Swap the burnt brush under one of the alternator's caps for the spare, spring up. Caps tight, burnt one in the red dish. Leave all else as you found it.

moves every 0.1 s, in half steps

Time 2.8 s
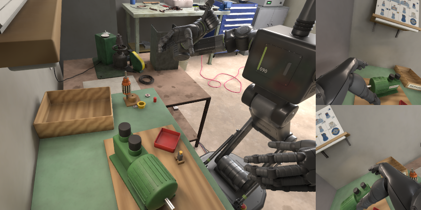C537 R520566425478544413402495522096t515488623i521606624m504606625r487607622l472604602e539602515 L561581317441558556577520561096t515512623i521394624m504394625r487393622l472396602e646619336

R503498501 L503498501
B504497502
B514490506
B527481511
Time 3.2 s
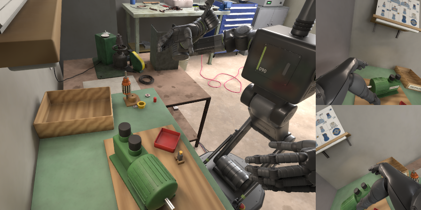C537 R520565424479544413402494521096t515488623i521606624m504606625r487607622l472604602e535602514 L561580317440558556577520561096t515512623i521394624m504394625r487393622l472396602e644619336

B537473516
B544469519
B547467520
B543470518
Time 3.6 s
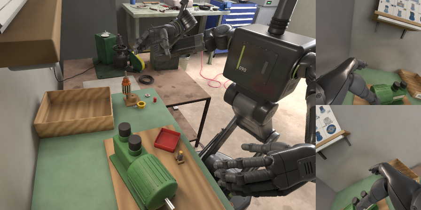C537 R494566418484544412401495515096t515488623i521606624m504606625r487607622l472604602e511602510 L542581314438558552573520565096t515512623i521394624m504394625r487393622l472396602e629619337

B534476514
B522485510
hold
hold
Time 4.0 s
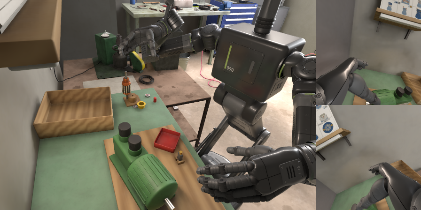C537 R485566415487544411401496513096t515488623i521606624m504606625r487607622l472604602e497602506 L535581311437558551571519567096t515512623i521394624m504394625r487393622l472396602e621619337

hold
hold
hold
hold
